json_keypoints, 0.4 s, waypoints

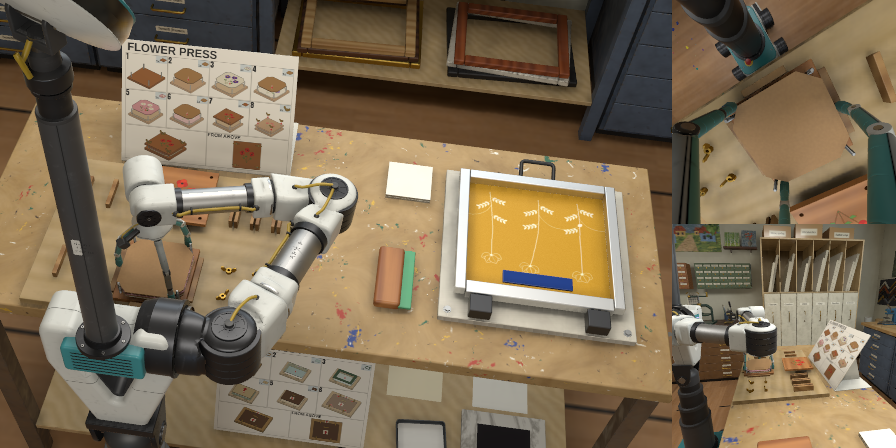R 376 27 53, -1 -2 -100, 87 50 -2, 164, tips 0 -86 200, 79 47 199, -76 45 200. Base. Camera -742 -410 1695, 62 3 -78, 12 -99 6
{"arm": {"points": [377.3, 28.8, 173.5, 296.0, -19.5, 55.4, 455.5, 72.6, 51.6], "thumb": [0.0, -85.9, 200.0], "index": [78.5, 46.8, 199.1], "middle": [-76.0, 45.1, 200.1]}, "base": [0.0, 0.0, 0.000]}

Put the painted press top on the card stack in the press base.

{"arm": {"points": [383.1, 30.3, 206.9, 297.2, -20.7, 88.9, 466.0, 76.7, 84.9], "thumb": [0.0, -95.4, 200.1], "index": [82.6, 48.9, 199.1], "middle": [-81.9, 48.0, 200.1]}, "base": [0.0, 0.1, 0.000]}
